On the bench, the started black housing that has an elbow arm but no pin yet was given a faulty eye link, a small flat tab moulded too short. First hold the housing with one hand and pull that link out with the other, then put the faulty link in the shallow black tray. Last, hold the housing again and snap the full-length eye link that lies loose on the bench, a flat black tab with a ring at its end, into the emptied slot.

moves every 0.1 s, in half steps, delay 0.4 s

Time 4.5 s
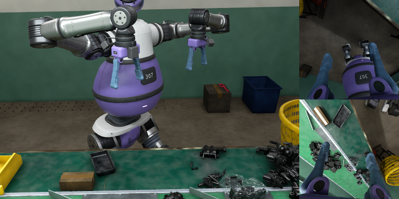C523 R481581476500600500570500571100e406542501 L552592556500600500430500429100e592555623

hold
R516504503500514500500
R539510506500538500500
R555514509498552502500
R559516510498554502500
R557516509498554500500e551478498
R557514509498554500500
R557514509498554500500
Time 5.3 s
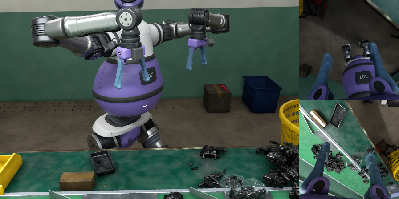C523 R486583476499600500582501557100e410541500 L552592556500600500430500429100e592555623

R557516509498554500500
R557514509498554500500
R557514509498554500500
R557514509498554500500e560488508
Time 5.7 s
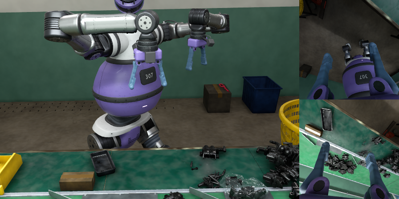C523 R499586479498600498598502518100e421536499 L552592556500600500430500429100e592555623

R557516509498554500500e561486512
R557514509498554502500
R557514509498554500500
R557516511498554500500
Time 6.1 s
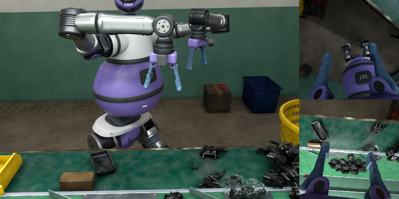C523 R512590481497600498597503476100e434535500 L552592556500600500430500429100e592555623

R555516509498554500500
R557514509498554500500
R557514509498554500500
R557514509498554500500
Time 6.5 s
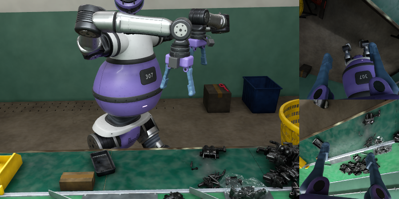C523 R525593483495600498579503438100e448533502 L552592556500600500430500429100e592555623

R557514509498554500500
R557516511498554502500
R557516509498554502500
R557516509496554499500
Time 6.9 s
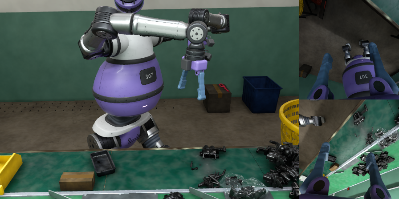C523 R538596485494600500546503411100e462535506 L552592556500600500430500429100e592555623

R557516509496552499500
R541510509498538500500
R519504505500518500500
R502500498
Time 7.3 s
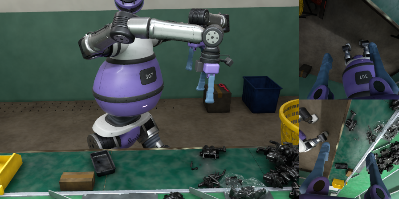C523 R551600488493600501506501400100e477540512 L552592556500600500430500429100e592555623

hold
hold
hold
R500500500
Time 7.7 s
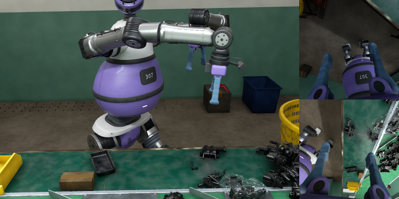C523 R558601489493600502482501402100e487546518 L552592556500600500430500429100e592555623

R500508500e497508495 L500508500e500506500
R500518500e497520495 L500518500e500518500
R500532500e498530498 L500530500e500530500
R500542500e498536500 L500540500e500538500
R500546500e498538498 L500546500e500542500
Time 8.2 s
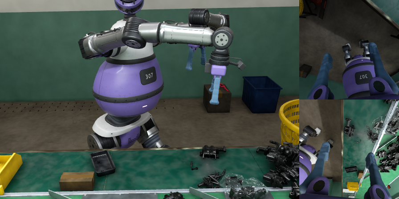C523 R558602489493600502483500401100e487546518 L552592556500600500430500429100e592555623

R500538500e498536500 L500540500e500536500
R500534500e498534500 L500536500e500534500
R500534500e500534500 L500534500e500534500
R500532500e500532502 L500530500e498532500
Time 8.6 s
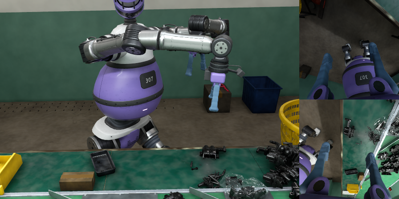C523 R558610489493600502483500401100e487552517 L552600556500600500430500429100e592561623

R500534500e500536502 L500532498e498534500
R500538500e498538500 L500538500e498538500
R500538500e498538500 L500538500e500538500
R500538500e500538500 L500538500e500538500
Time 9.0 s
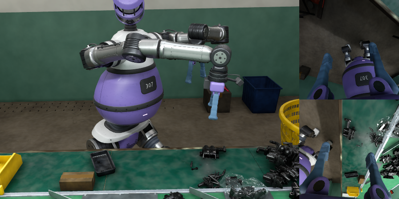C523 R558618489493600502483500401100e487560517 L552608556500600500430500429100e592569623

R500538500e500538500 L500538500e500538500
R500536500e500536500 L500536500e500536500
R500534500e500536500 L500534500e500536500
R500534500e500536500 L500534500e500536500
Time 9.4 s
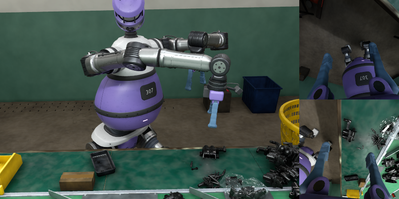C523 R558626489493600502483500401100e487569517 L552617556500600500430500429100e592577623

R500536500e500534500 L500536500e500534500
R500534500e500534500 L500534500e500534500
R500534500e500534500 L500534500e500534500
R500530500e500532502 L500530500e498532500
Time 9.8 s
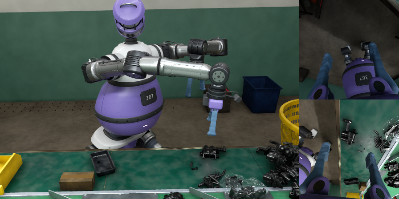C523 R558634489493600502483500401100e487577517 L552625556500600500430500429100e592586623

R500522500e499530504 L500522500e498528500
R500510500e499518504 L500510500
Re500504502
hold
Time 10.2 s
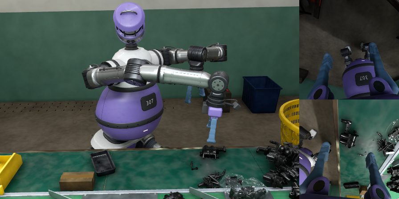C523 R558642489493600502483500401100e487585517 L552632556500600500430500429100e592593623

hold
L500502500
R500502500500500500486
R501526504
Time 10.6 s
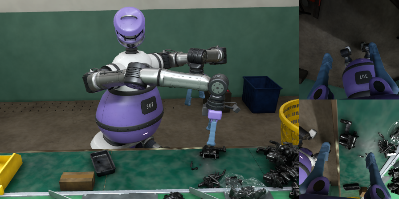C523 R558643489493600502483500401100e487589518 L552634556500600500430500429100e592597623

R503556509498500500500
R503566509
R501556506
R501546504
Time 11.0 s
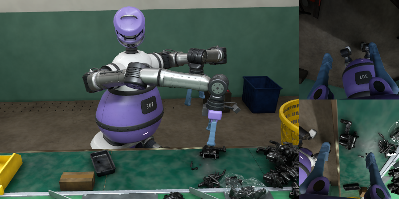C523 R558644489493600501483500401095e487589518 L552634556500600500430500429100e592597623

R500538502
R500522500
R500506500
hold
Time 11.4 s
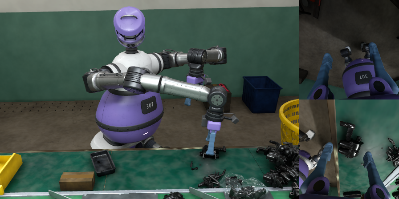C523 R558657491493600501483500401086e486592516 L552634556500600500430500429100e592597623

R500500500500500500460
R500500500500500500460
R500500500500500500460
hold
hold
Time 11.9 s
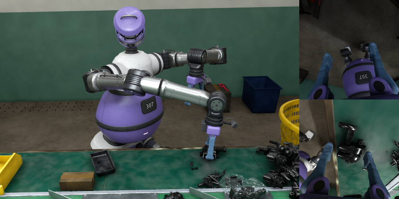C523 R558661491493600501483500401086e486595515 L552634556500600500430500429100e592597623

hold
hold
hold
Le499488504
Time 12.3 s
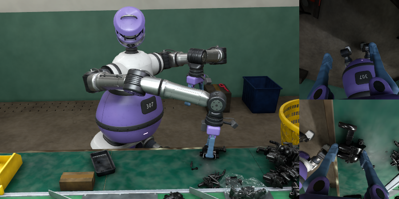C523 R558661491493600501483500401059e486595515 L552634556500600500430500429100e592597623

Le496454513
Le489428518
Le481420519
Le475422518
Le469424515
Le464426512
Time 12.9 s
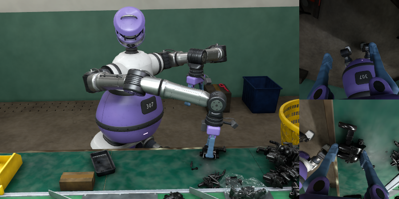C523 R558661491493600501483500401058e486595515 L552635556500600500430500429100e591592624

Le458430511
Le450434508
Le446438505
Le443442503
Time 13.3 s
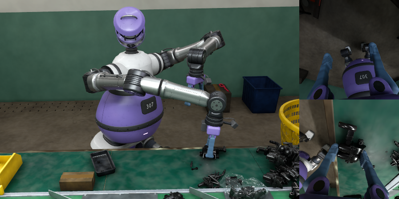C523 R558661491493600501483500401058e486595515 L552635556500600500430500429100e586575628

Le437446500
Le434452497
Le432458495
Le430464493
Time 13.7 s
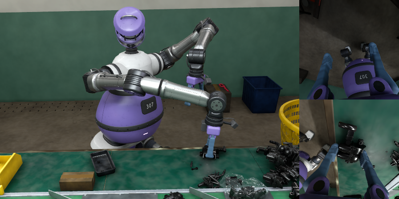C523 R558661491493600501483500401058e486595515 L552635556500600500430500429100e575560630

Le429468490
L498500500500500500460e429474490
R500480500 L486506488487494506460e467486503
R498452500 L466514470469488515460e523498522
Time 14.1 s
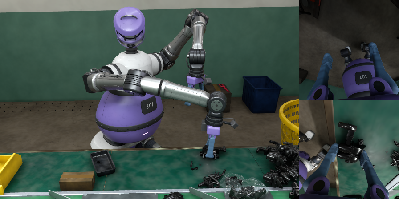C523 R558661491493600501483500401058e486595515 L552634556500600500430500429100e561549630

R488444500500508500500 L455516462458486520460e552506529
R474458500500522500500 L450516459456484521480e554510527
R458478495502536500500 L450514457454484521500e544512517
R448492496502546500500e443478466 L450514457454484521500e523508508
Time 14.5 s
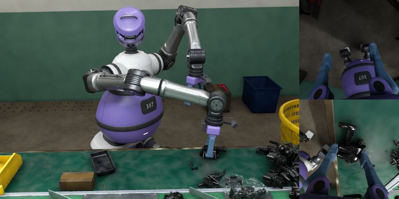C523 R558660491493600501483500401058e486594515 L551635554499600496431496428097e548544628

R444498495500550500500e437482465 L450514457456484521500
R442498495500550500500e438480472 L450514459456484521500
R442500497500550500500e439478476 L452512462454484523500
R442502497502550502500e437492474 L453512462456484521500
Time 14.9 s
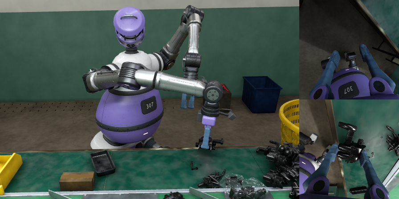C523 R553651490494600502467499405058e480586512 L541639545486592463443462427056e558546633

R442500495502550502500e439498476 L454514460456484521500e471522443
R442500495500550500500 L452514460454484521500e484540435
R442500497500550500500e436496484 L455512462454484521500e493554428
R442500497500550502500e436504482 L455510462456484521500e504570424
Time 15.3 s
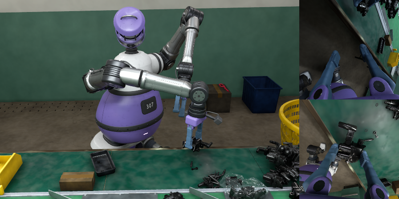C523 R540650490495600503434499425058e465582505 L530642536480571433460431439056e556547630

R442500493500550502500 L454510460456484521500e525594423
R444500495502550500500 L458510459454482521500e537620425
R444500497502550500500e435512487 L463510453461484518500e537628437
R442502495500550502500e437516490 L466512446469490513500e528624452
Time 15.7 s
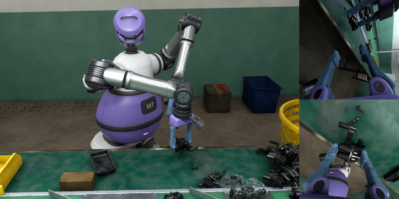C523 R527650489497600505410499455058e451581501 L520644528481541411479410463056e551555615

R460500496500534502500 L477514429480494509500e524612467
R484498499 L485514415e518600479
R498500500500502502500 L492510434e512566490
L498504473e508526499
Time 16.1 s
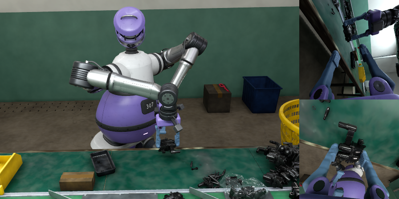C523 R514650487499600506400499493058e437581498 L511647518489509401496400492056e558579600

hold
hold
L497500467500500500492e501526496
L494500436498500500500e499558492
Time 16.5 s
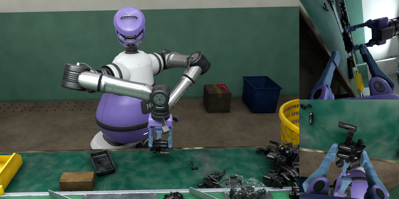C523 R509651487499600506400499508058e431582497 L507650502492500400501400500056e561599594

L495502432e493558491
L495500442e487550490
Re498502500 L496498453e489542494
L498500463
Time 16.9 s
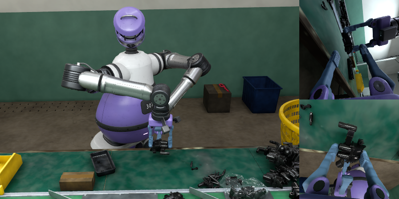C523 R509651487499600506400498508058e431582497 L507650499492500400500400500056e562602594

L497500479
hold
hold
L502500500500500500466
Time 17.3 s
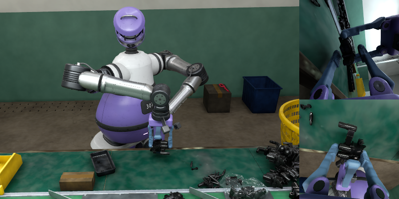C523 R509651487499600506400499508058e431582497 L506650486492499400500400501048e560614592

hold
L500500500
hold
hold
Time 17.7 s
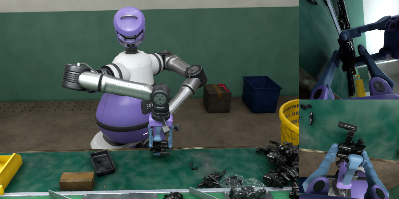C523 R509651487499600506400498508058e431582497 L506650483491499400500400501048e558615592

hold
hold
hold
R500500500500500498520
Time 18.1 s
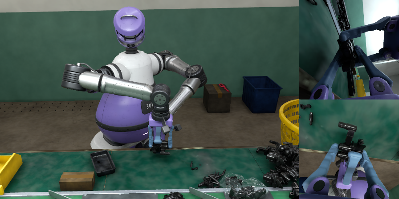C523 R509651487499600506400498508058e431582497 L506650483491499400500400501027e558615592

hold
R500498500500500500500
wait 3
R499484496
R498454489
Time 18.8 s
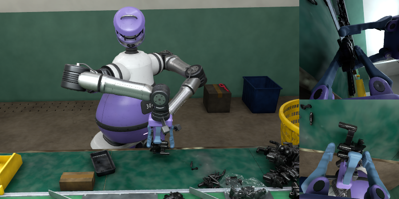C523 R509651487499600506400499508078e431582497 L506650483491499400500400501027e558615592

R493446481501502494460
R484464473503504484460
R476488464504506476460
R472502459504506472461
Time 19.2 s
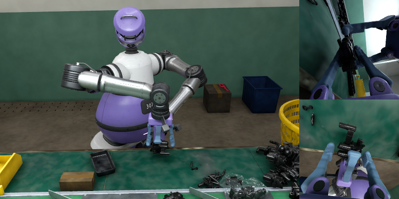C523 R509648486499600506400499508078e431582497 L506650483491499400500400501027e558615592

R477514468504506476500
R487524482502504486500
R497522493
R500512498
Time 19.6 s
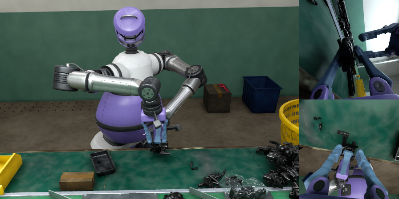C523 R505641479513599508401512512038e422583498 L506650483491499400500400501027e558615592

hold
hold
R498514502
R497528504502500498500
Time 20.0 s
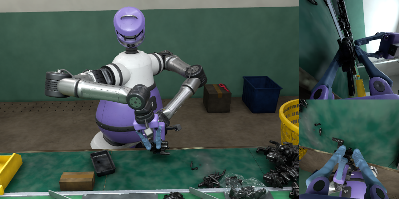C523 R502645476522597509403521514020e414588497 L506650483491499400500400501027e558615592

R499532504
R501526504502500498500e498504500
R501518504e500500500
R501510504
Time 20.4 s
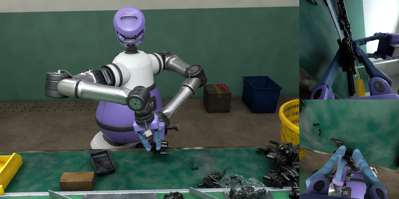C523 R502648476522597509403521514020e414589497 L506650483491499400500400501027e558615592

hold
hold
hold
R500498502
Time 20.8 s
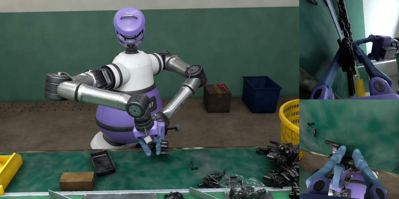C523 R502653477523597511403522515020e414590496 L506650483491499400500400501027e558615592

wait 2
R500500500500498498488
hold
R500500500500500500500
hold
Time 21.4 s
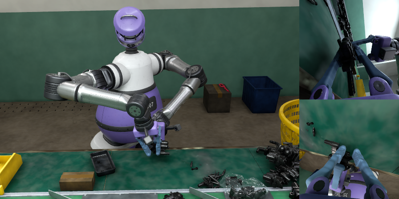C523 R502653477523597511403521515020e414591496 L506650483491499400500400501027e558615592

hold
hold
R498500500500500500497
hold
